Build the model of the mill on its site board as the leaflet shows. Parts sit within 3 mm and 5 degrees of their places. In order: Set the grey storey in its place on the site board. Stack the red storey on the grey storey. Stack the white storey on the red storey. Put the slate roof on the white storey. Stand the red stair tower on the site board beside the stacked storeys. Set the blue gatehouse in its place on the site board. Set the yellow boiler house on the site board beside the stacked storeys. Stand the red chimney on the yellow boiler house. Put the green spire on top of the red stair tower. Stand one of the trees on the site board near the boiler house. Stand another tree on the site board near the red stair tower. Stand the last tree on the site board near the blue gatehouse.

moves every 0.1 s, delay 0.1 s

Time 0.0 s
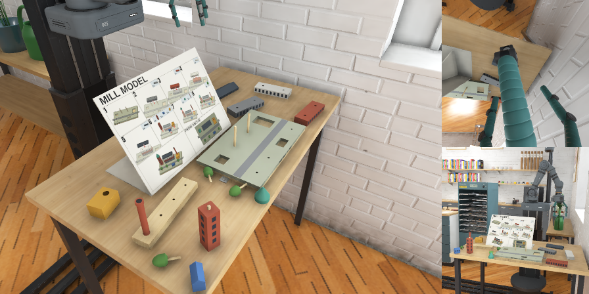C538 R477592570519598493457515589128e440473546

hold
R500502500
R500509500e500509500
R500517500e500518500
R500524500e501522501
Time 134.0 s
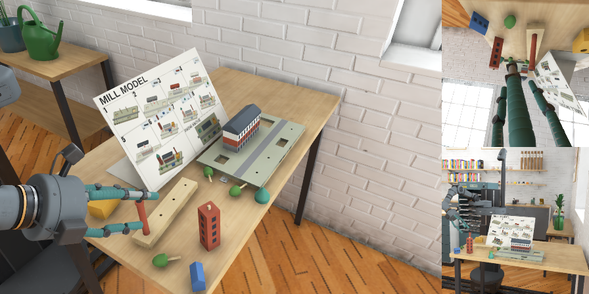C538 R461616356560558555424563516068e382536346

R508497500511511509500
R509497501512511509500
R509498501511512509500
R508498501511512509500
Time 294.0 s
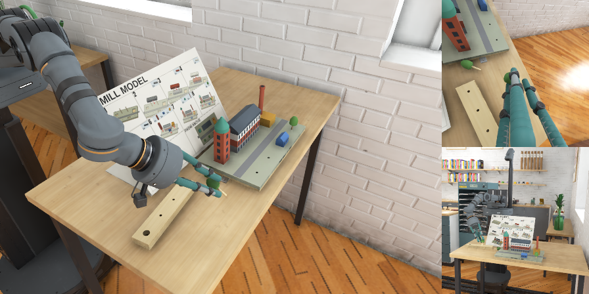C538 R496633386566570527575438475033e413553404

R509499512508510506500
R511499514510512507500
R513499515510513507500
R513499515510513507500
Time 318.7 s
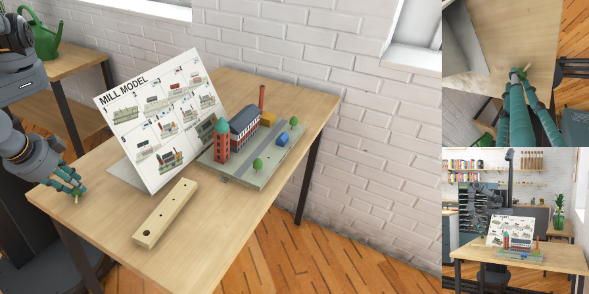C538 R401650405519590539507538408033e384526387

R500506500
R500506500
R500505500
hold
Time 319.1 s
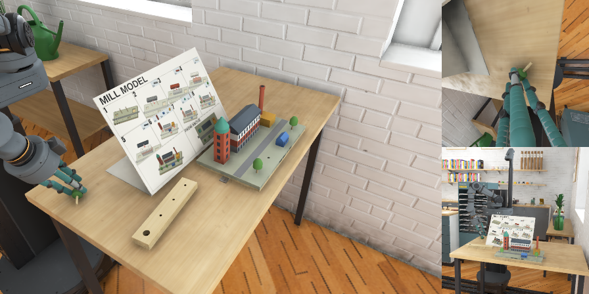C538 R401652405519590539507538408033e384527386

R501505500500501501500
hold
Re501505503
hold
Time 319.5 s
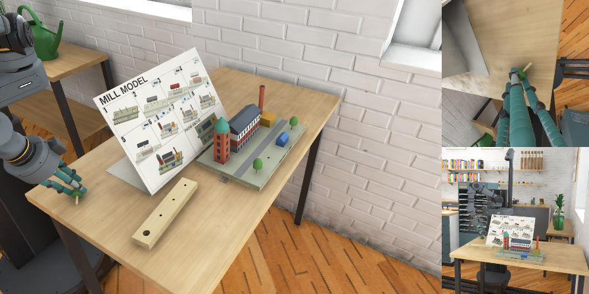C538 R401652405519590539507538408033e384527387

hold
hold
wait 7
R500502500500500501511
R500500501
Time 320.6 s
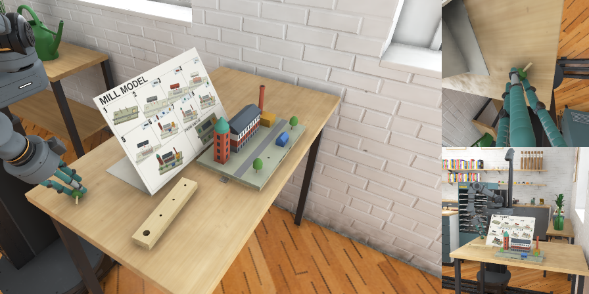C538 R401652405519590539506538408034e384527388

R500499501
hold
hold
hold
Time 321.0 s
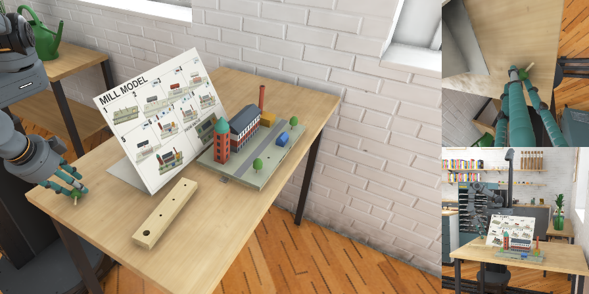C538 R401651405518590539506538408044e384527388

hold
hold
R497491495
R495482490
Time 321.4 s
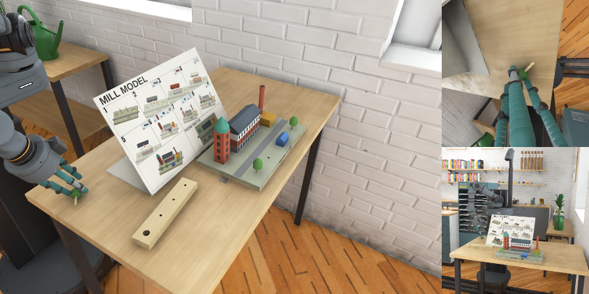C538 R400650405518590539506538408044e384526388

R495480489
R496485492
R498492496
hold
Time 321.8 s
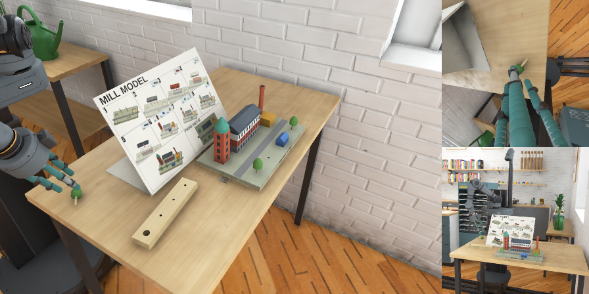C538 R399643401518590539506538408044e381520388

hold
hold
R500498500
R500491500e500491501
R500483500e500483501
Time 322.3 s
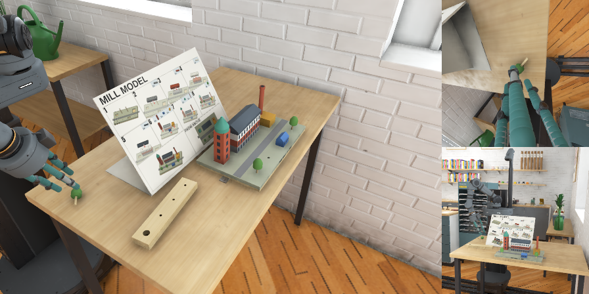C538 R399643401518590539506538408044e381518388

R500477500e500478500
R500476500e499477502
R500485500e499487502
R500495500e500496500
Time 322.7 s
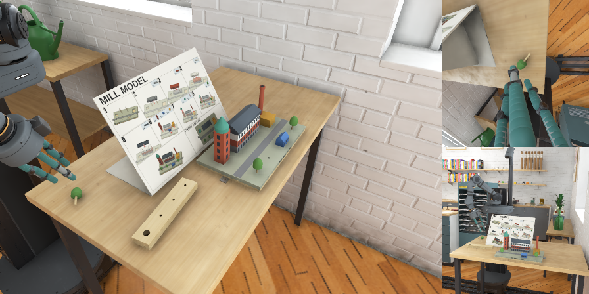C538 R399633401518590538506538408044e381510389

R500491501e500491499
R500488500e500488499
R500490499e500490500
R500492500e500493500
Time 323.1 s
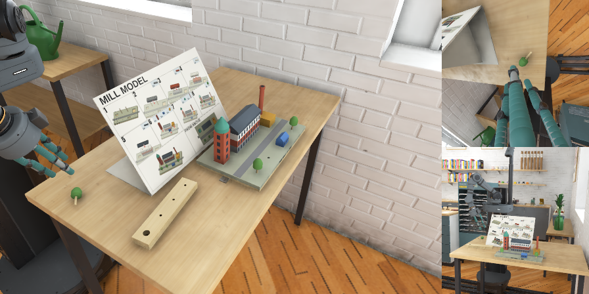C538 R399629401518590539506538408044e381506389

R500495500e501494498
R500498500e501497497
hold
hold
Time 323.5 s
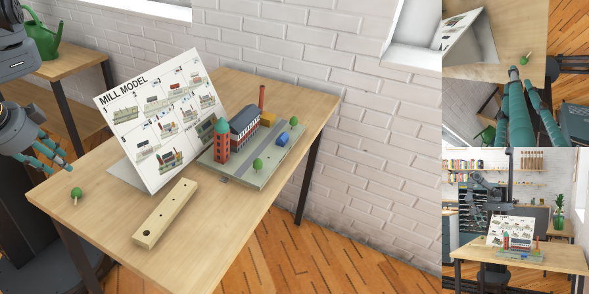C538 R399627401518590539506539408044e381504388

hold
R505490497
R511479494
R515472490
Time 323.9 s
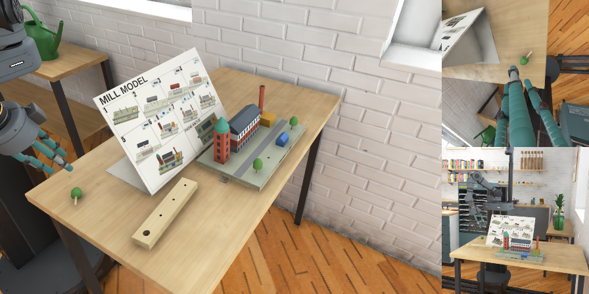C538 R400624400518590539506538408044e382501390

R518468489
R520464487
R522462487
R522462487
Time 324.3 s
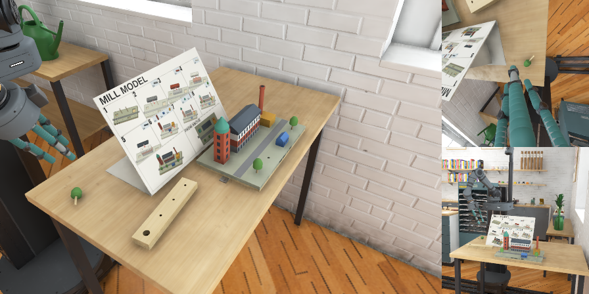C538 R408610395518591538506538408044e384492396

R521464487
R518469489
R514474491
R512479493
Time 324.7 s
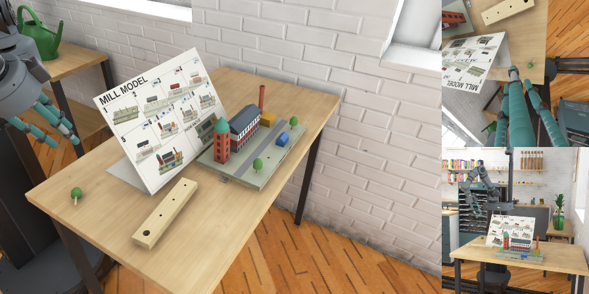C538 R416595390518591538506538408044e385487400

R510483494
R506490497
hold
hold
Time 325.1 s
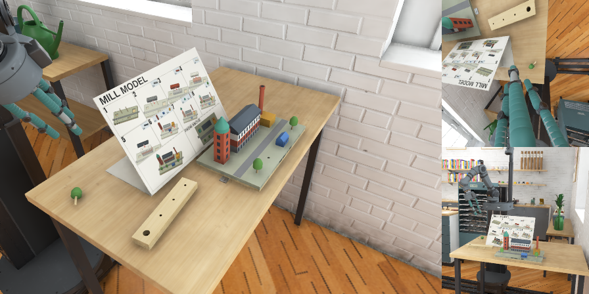C538 R420589388518590539506538408044e385487401

hold
B500502500
B499509500
B499518500
B500527500
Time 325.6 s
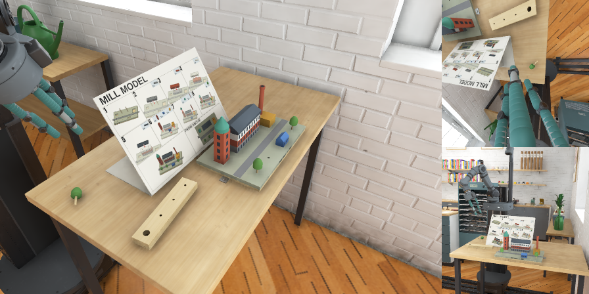C538 R420590389519590539506539408044e386487404

B500535500
R502500501 B500543500
B500550500
B500556500
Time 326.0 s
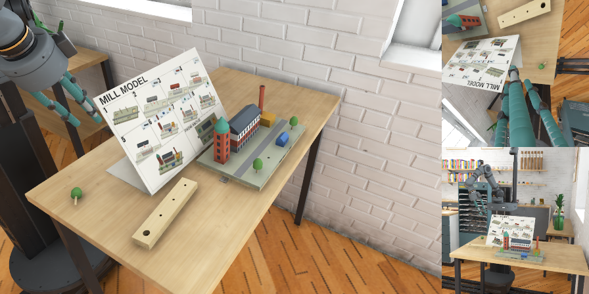C538 R430589403519590539506539408044e396487419

B499561500
B499564500
B500567500
B500569500
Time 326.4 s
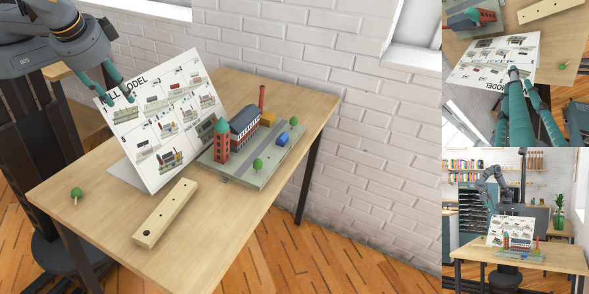C538 R444589427519590539506538408044e411487443

B500569500
B500568500
B499565500
B499562500
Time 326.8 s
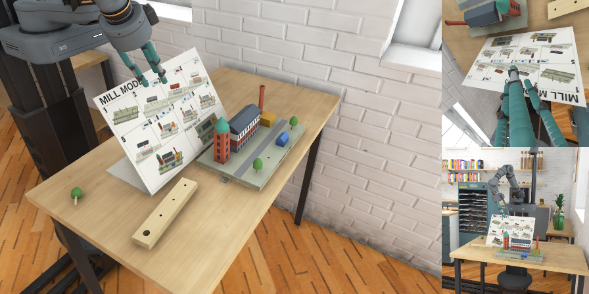C538 R460589452518590539506538408044e427487468

B500557500
B500552499
B500545500
B500538500
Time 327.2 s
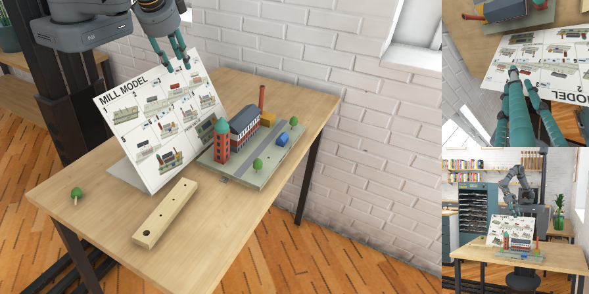C538 R473589473518590539506538408044e439487487

B499530500
B500521500
B501512500
hold
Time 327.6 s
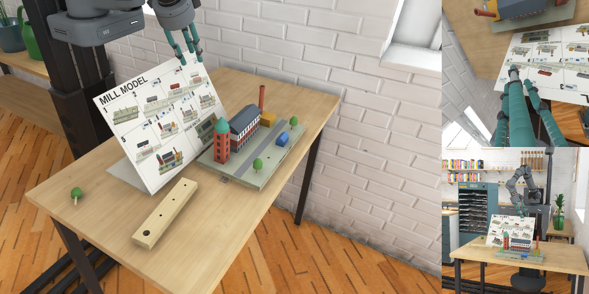C538 R480589483518590538506538408044e445487496

hold
hold
hold
hold
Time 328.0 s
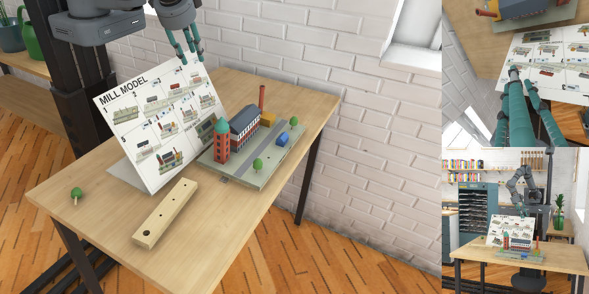C538 R479589483519590539506538408044e445487496

hold
hold
hold
R496497497501504500500
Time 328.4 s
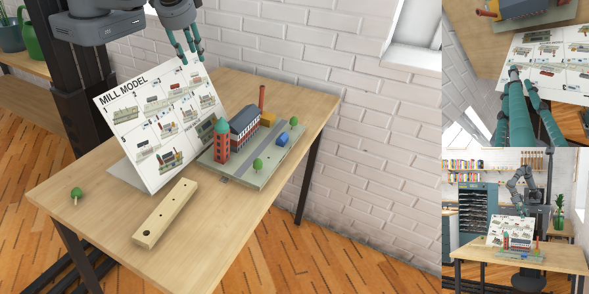C538 R480589483519590539506538408044e445487496

R492494493502509500500
R488491489503513499500
R485489487504516499500
R484489486504517499500
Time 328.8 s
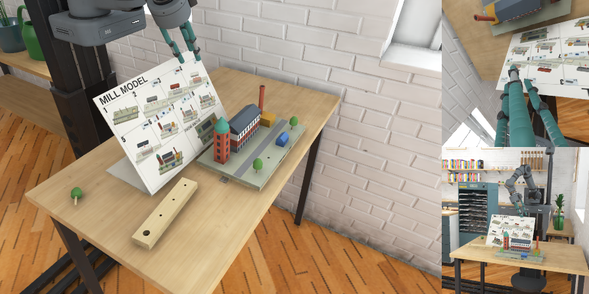C538 R476586480525589538492541409044e439485494

R484489486504517499500
R485490485504517499500
R484491485504518498500
R483492486504518498500
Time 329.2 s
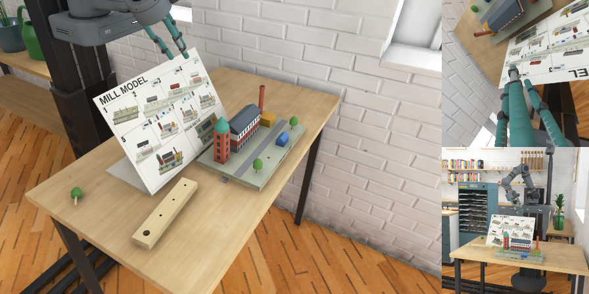C538 R469582473537586535470547417044e431483493

R484492486504517498500
R484492485503517498500
R484493484503517498500
R484493485504517498500
